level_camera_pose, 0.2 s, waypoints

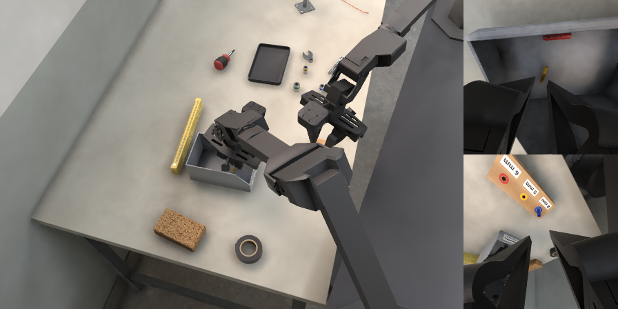R 119 807 525, -28 92 -26, 68 0 -73, 26. L -75 911 555, 0 99 11, -81 -6 58, 17. Camera 938, -8 84 54, 100 10 0
R530702381472592474568500427026 L481728389500599511419494558017

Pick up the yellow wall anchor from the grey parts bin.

R530702381471592474568500427026 L481730389501599511419494558017
